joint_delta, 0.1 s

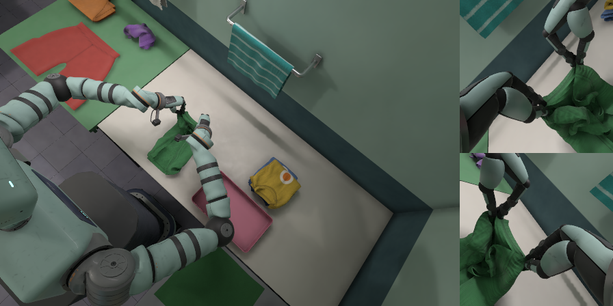R joints 60 39 -53 95 57 -64 60, 582 -43 110, 10 18 -98, 89 42 17, 0, tips 14 30 104, 18 38 104, 4 35 104. L joints 58 40 -52 101 51 -72 75, 573 59 112, 13 -16 -98, -95 27 -17, 0, tips 14 -30 105, 18 -41 105, 3 -37 105. Torso joints 225. Base. Camera 286 -330 1037, 29 13 -95, 65 -75 10

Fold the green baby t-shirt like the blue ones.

R464529514593463481547500t504534481i496478487m501491493 L472518508583473466541500t504463478i497525485m502511493 B500500500
